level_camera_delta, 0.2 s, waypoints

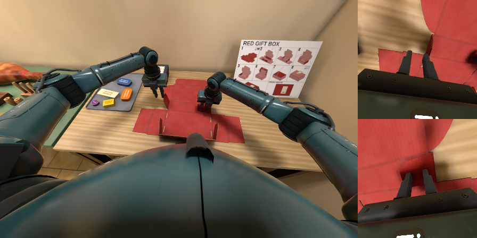R 146 511 452, -4 98 20, 99 7 -11, 26. L -104 448 480, 8 100 2, 99 -8 -11, 26. Base. Head 7 55. Camera 534, 0 81 58, 100 0 0

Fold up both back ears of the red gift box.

R501513500499500498501 L540514496509500499501 B500500500
